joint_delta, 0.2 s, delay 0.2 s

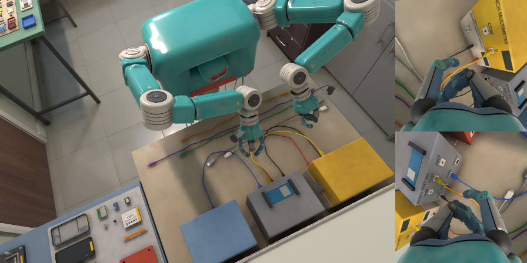R joints 110 23 -92 97 74 -83 -66, 489 -4 151, 56 -15 -82, -78 22 -58, 0, tips 0 24 80, 14 0 123, 0 -5 97, -14 0 123. L joints 105 65 -97 127 67 -81 -67, 470 249 153, 52 24 -82, 74 35 58, 0, tips 0 -24 80, 14 0 123, 0 5 97, -14 0 123. Torso joints 423. Base. Camera 774 -205 1021, -46 6 -89, 36 92 -13

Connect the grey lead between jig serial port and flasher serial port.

R504476505482552418624500t500500505i500500500m500493488r499500500 L502482500506551406657500t500500505i500500500m500507488r500500500 B500500500
